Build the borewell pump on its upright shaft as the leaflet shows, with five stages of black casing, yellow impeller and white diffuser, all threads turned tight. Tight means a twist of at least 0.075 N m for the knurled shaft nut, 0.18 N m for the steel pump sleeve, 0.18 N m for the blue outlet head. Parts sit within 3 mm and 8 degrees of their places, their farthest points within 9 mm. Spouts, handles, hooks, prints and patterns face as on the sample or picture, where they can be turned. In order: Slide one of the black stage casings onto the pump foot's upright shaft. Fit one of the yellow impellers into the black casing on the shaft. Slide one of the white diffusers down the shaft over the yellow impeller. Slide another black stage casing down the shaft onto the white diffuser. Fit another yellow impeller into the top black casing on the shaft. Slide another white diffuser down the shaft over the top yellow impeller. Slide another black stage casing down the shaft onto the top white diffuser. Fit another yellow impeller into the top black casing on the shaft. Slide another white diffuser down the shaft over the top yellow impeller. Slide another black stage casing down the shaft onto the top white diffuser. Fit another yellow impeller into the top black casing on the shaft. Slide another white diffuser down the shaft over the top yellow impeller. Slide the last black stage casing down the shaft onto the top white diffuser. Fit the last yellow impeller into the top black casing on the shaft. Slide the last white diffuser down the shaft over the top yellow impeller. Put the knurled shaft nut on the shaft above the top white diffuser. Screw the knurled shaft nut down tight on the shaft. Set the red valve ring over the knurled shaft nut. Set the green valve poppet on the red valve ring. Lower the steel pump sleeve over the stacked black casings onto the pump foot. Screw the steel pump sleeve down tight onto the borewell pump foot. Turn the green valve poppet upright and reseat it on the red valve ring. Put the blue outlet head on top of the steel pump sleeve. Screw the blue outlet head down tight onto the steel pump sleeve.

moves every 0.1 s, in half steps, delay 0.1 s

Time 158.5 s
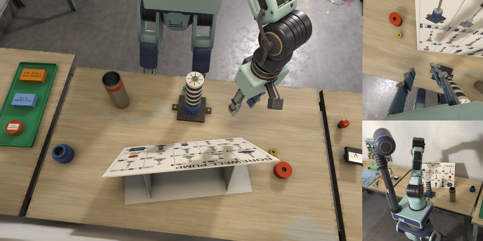C566 R553654328499600501413500450050e509535385

R574560455498474499500
R574558452498474499500
R571556449498474499500
R570554447498474499500
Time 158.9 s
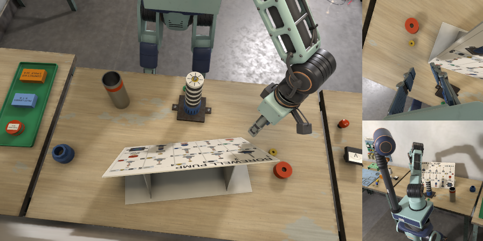C566 R569667318499600501425500434050e519552373

R567550447497474497500
R557540456497478497500
R541526466498484499500
R521512481498490499500
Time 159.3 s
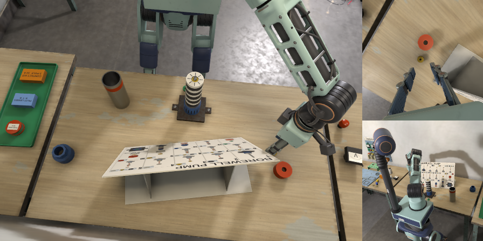C566 R581676308500600501436501423050e528568367

R508504494
hold
hold
hold
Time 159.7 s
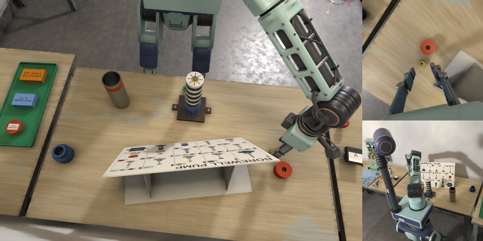C566 R582676308500600500438500422050e529570367

hold
hold
R500518500500500500488
R503536500
R504550501
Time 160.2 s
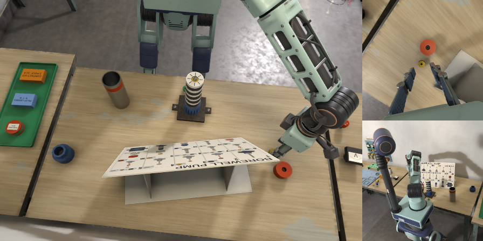C566 R583680308500600500438500422040e529572366

R506550499
R504538501
R503526500
R500514500
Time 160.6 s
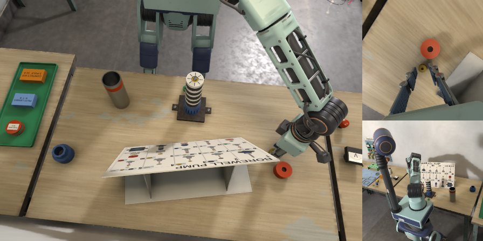C566 R583689308500600501438500422038e531577365

R500506500
hold
hold
R500500500500500500481
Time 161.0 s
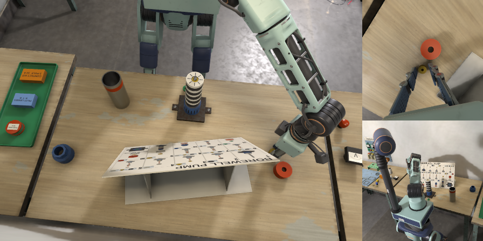C566 R583690308500600500438500422038e531578365

hold
hold
hold
hold
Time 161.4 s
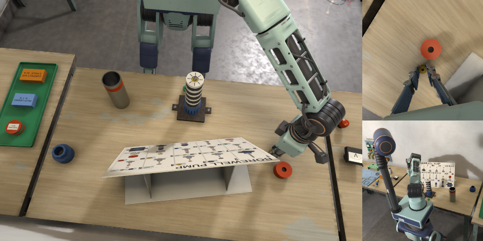C566 R583689308500600500438500422023e531578365

hold
R500500500500500500494
hold
hold
hold
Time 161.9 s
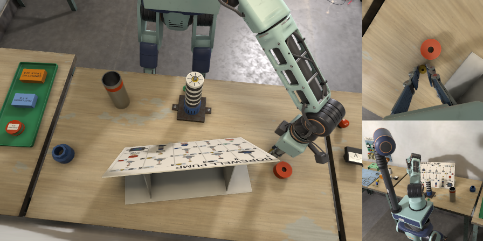C566 R583689308500600500438500422023e531578365

hold
R495478503500492500500
R488456508500484500500
R469434519500478500500
R450428529500474500500
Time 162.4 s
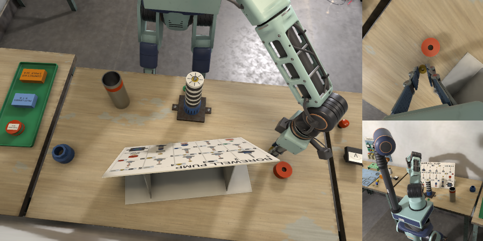C566 R580681310500600500446500416023e527569366

R438430537500472500500
R429432542502470501500e430418525
R427436544502468501500
R427436544504470501500
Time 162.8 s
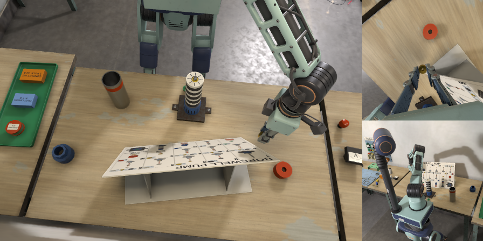C566 R566667318500600499466499406023e513550372

R429436545504470501500
R430438543502470501500
R427438544502470501500
R429438545503470500500
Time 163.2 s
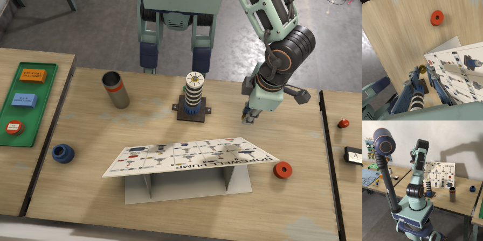C566 R550653328500600499489499401023e499535383

R430438543503470500500
R429436542502470501500
R427440544502472501500
R425444547503470500500
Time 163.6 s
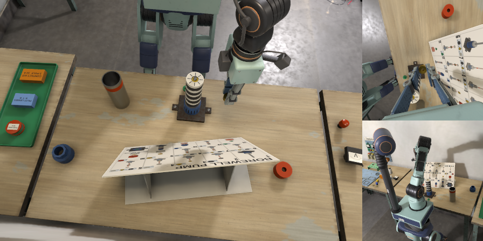C566 R534639337500600499511499401023e489524399

R421458549503470500500e464464574
R421474549503470500500
R433492540502474501500
R453506529502482501500
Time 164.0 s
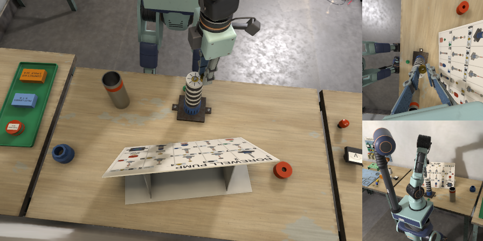C566 R518633347500600499532499405023e484517414

R476508514502490501500
hold
R499500502
hold
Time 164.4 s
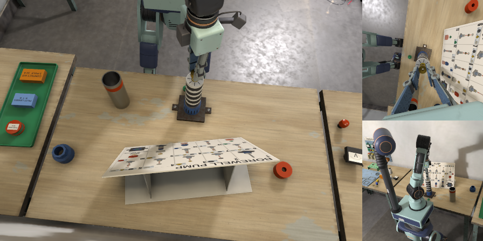C566 R515635349500600500536500407023e483516416

hold
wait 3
R501502498
R501506498
R501512498
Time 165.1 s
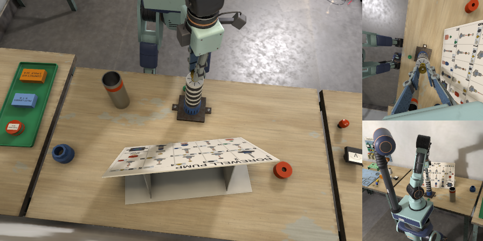C566 R515635349500600500536500407023e483517415

R503514500
R500516500
R498514499
R498510499
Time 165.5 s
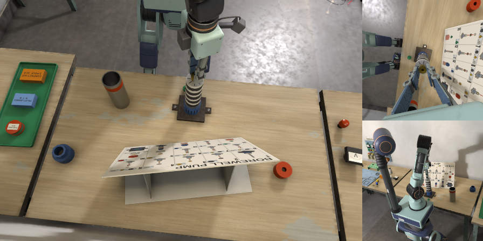C566 R515638349500600500536500407023e482518413

hold
hold
R498502499500546500500
R498502499500592500500
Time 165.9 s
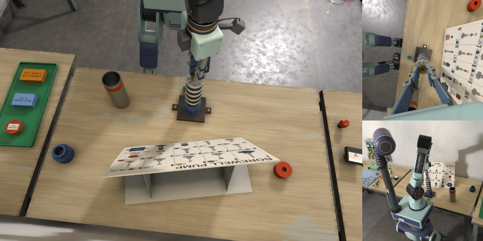C566 R515638349500600500524500403023e483517413

R500502497499610502500
R500502497499612502500
R500502497499612502500
R500502497500612500500
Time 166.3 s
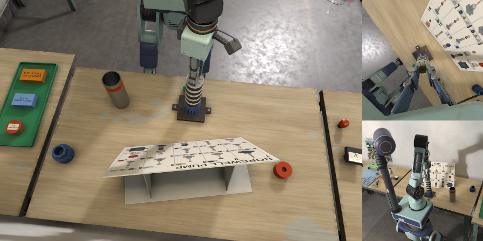C566 R515639349500600500445500416023e489516415

R500502497500612500500
R500500497499610502500
R500500497499614502500
R500500497499610502500
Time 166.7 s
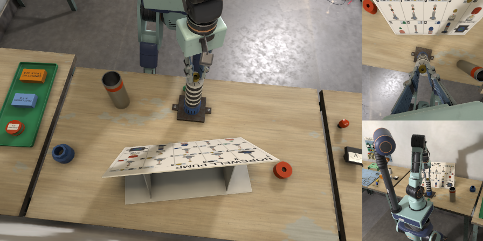C566 R515639349500600500401500485023e493515415

R500500497499610502500
R500500497499610502500
R500500497499612502500
R500500497499612502500
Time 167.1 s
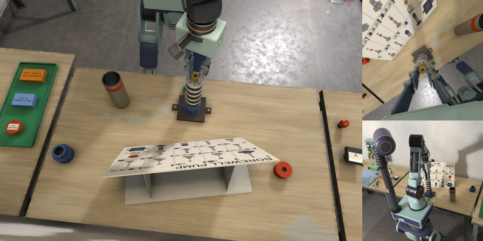C566 R515639349500600500422500563023e496515416

R500500497499610502500
R500500497500610503500e506500499
R500500497500610503500
R500500497500612500500
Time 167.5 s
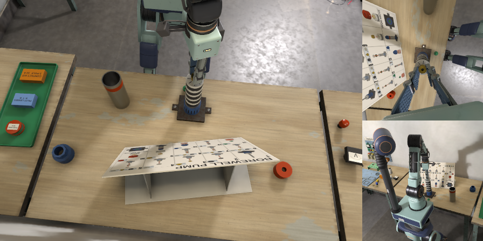C566 R515639349500600500494500600023e498515417

R500500497500610500500
R501500498499602502500
R501500498499564502500
R500500497500524500500
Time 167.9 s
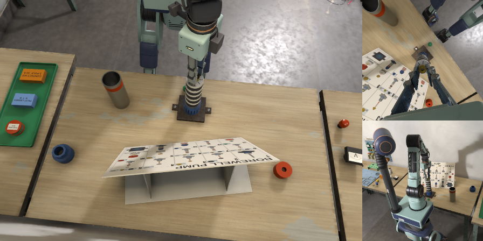C566 R515639349500600500558500581023e500515417

hold
hold
R500500497500498500514
hold
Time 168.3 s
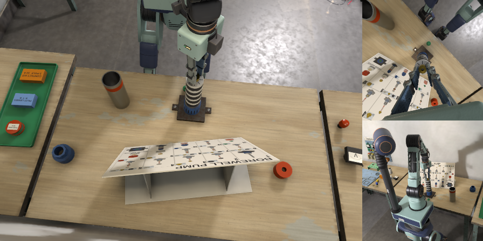C566 R515639349500600500560500580024e500515417

hold
hold
R500500503500476500500
R502500501500432500500
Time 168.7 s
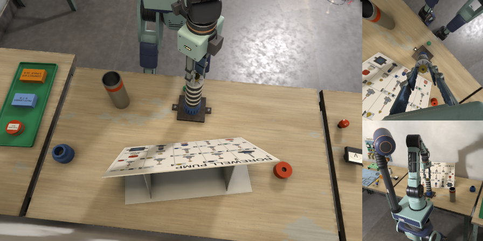C566 R515639349500600500554500584037e500515417

R500500500500400500500
R500500500500390500500
R500500500500388500500
R500500500500388500500
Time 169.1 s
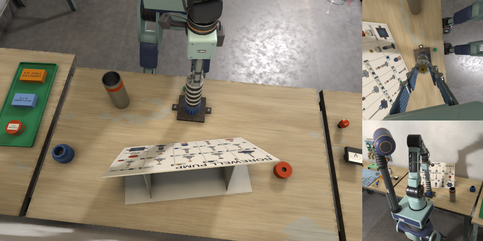C566 R515639349500600500479500598037e499515417

R500500500501388498500
R498500499501392498500
R498500499500390500500e481502497
R500500500500388500500
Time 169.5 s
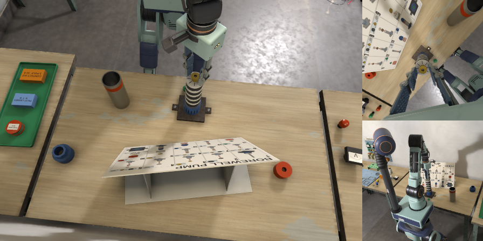C566 R515639349500600500413500550037e496515416

R499500502500390500500
R500500500501388498500
R500500500501392498500
R500500500500392500500
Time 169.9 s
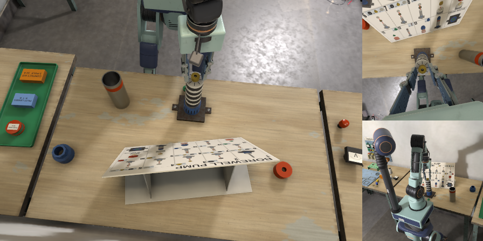C566 R515639349500600500405500469037e492516415

R500500500500390500500
R500500500500390500500
R500500500500390500500e474504494
R499500502500392500500
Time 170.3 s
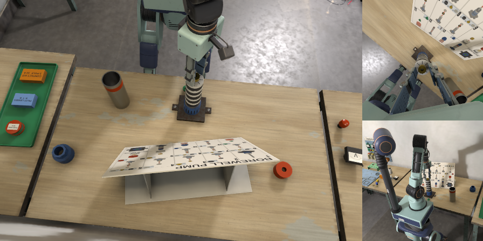C566 R515639349500600500458500409037e488516415

R497502500501390498500
R500502500501388498500
R501500498500390500500
R500500500500390500500
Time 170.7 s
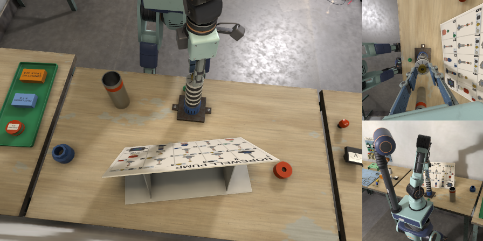C566 R515639349500600500539500408037e483518413

R500500500500390500500
R500500500500390500500e458516488
R500500500501390498500
R497502500501390498500
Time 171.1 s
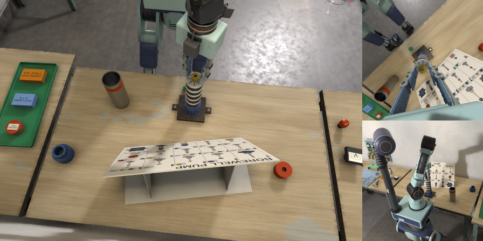C566 R515639349500600500594500466037e474521410

R498502499500414500500
R500500500500458500500
hold
hold
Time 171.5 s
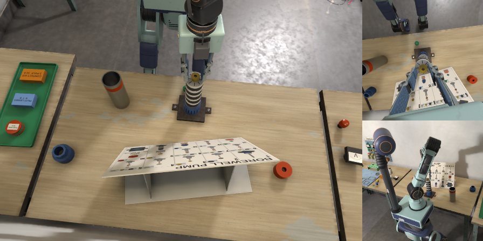C566 R515639349500600500600500505037e469523409

hold
R500500500500500500482
hold
hold
hold
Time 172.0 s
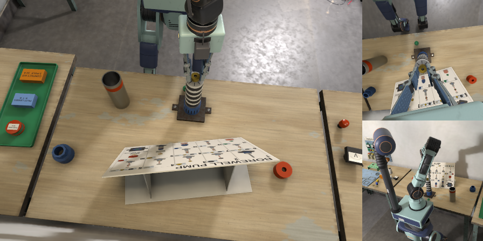C566 R515639349500600500600500505023e469523409

hold
hold
R496500502500526500494
R496500502500570500500
R499500502500602503500
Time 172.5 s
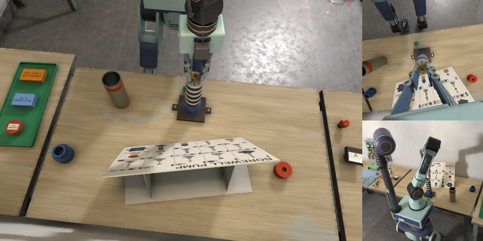C566 R515639349501600500600499491023e472522410

R499500502500610503500
R499500502500610500500
R499500502500610500500
R500500500500610503500
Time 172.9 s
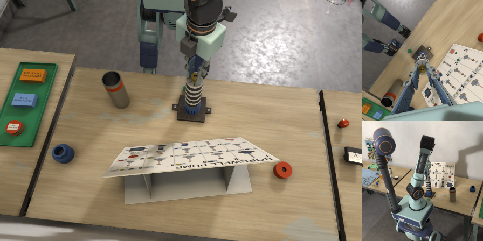C566 R515639349501600500561499421023e481518413

R500500500500612503500
R500500500500610500500
R501500498500610500500
R501500498499612502500
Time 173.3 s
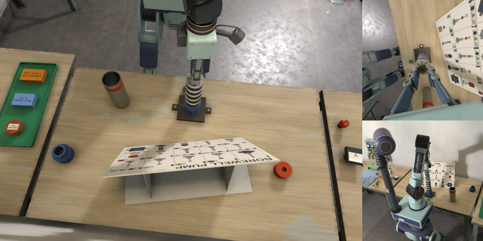C566 R515639349500600500483500401023e488516414

R501500498500608500500
R501500498500610500500
R500500497499610502500
R501500496499612502500
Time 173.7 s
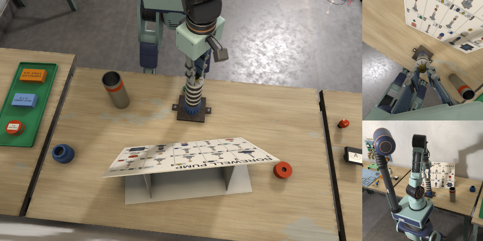C566 R515639350500600500416500446023e492515415

R501500496500610500500
R501500496499612502500
R498500496499612502500
R498500496499612502500
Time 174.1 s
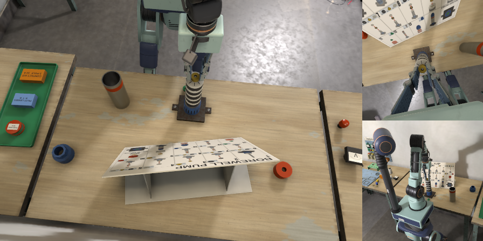C566 R515639350500600500403500526023e496515416

R498500496500610503500
R498500496502608501500e506502499
R498500496499610502500
R497500497499610502500
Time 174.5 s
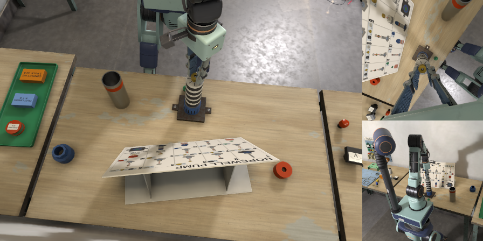C566 R515639349500600500454500589023e498515417

R497500497500610500500
R497500497502612501500
R497500497500610503500
R498498499500608503500
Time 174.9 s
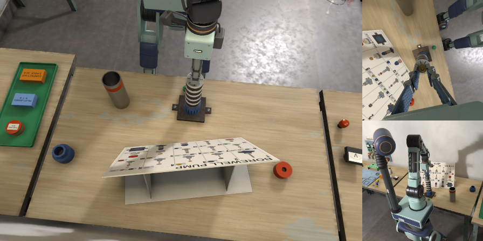C566 R515639349500600500535500594023e500515417

R497498500500612500500
R497498500500586500500
R497498500502540501500
hold
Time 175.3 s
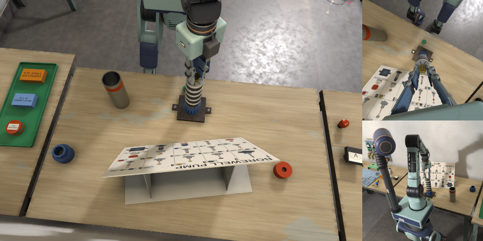C566 R515639349500600500586500551023e502515417

hold
R499498502499500502514
hold
hold
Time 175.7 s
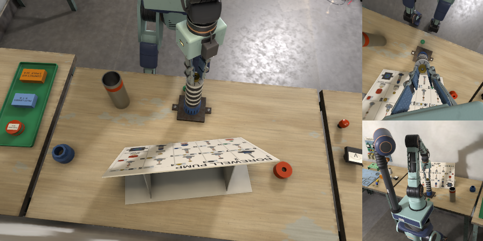C566 R515639349500600499587500549026e502515418

hold
R500502500501490498500
R500502500501452498500
R500500500500412500500
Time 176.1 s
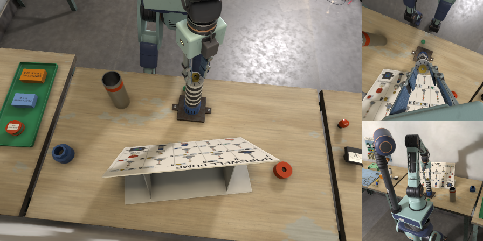C566 R515639349500600500584500555037e502515417

R500500500500394500500
R500500500500392500500
R500500500500390500500e483500496
R500500500500388500500
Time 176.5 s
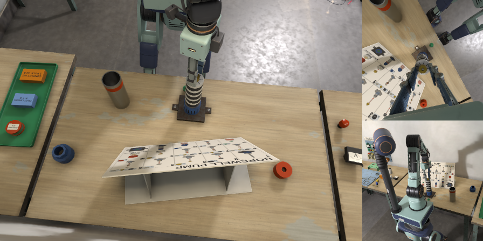C566 R515639349500600500520500598037e499515417

R500500500500390500500
R500500500500388500500
R500500500500390500500
R500500500501388498500
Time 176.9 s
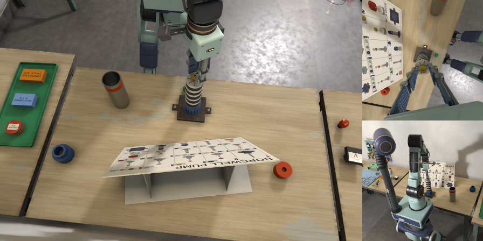C566 R515639349500600500441500581037e497515416

R500500500501390498500
R498500499500390500500
R500500500500390500500
R500500500500388500500
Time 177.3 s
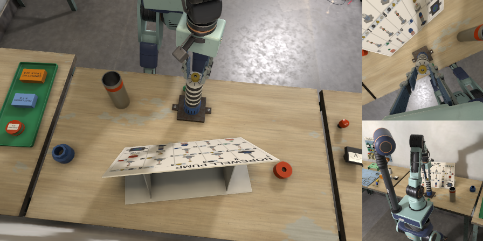C566 R515639349500600500401500511037e494515416

R498500499500390500500e478504495
R500502500501390498500
R500500500501390498500
R500500500500392500500
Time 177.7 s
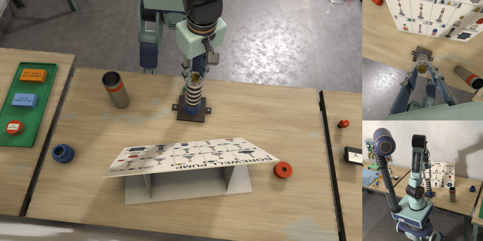C566 R515639349500600500425500433037e490516415

R500500500500392500500
R500500500500388500500
R500500500500388500500
R500500500500390500500e468508492
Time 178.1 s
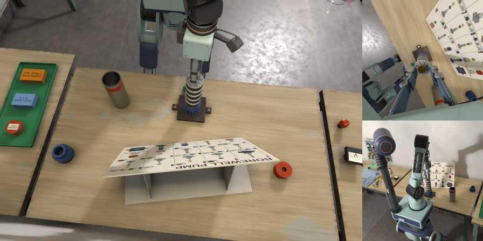C566 R515639349500600500498500400037e486517414

R500502500501390498500
R498500499501390498500
R500500500500388500500
R500500500500388500500
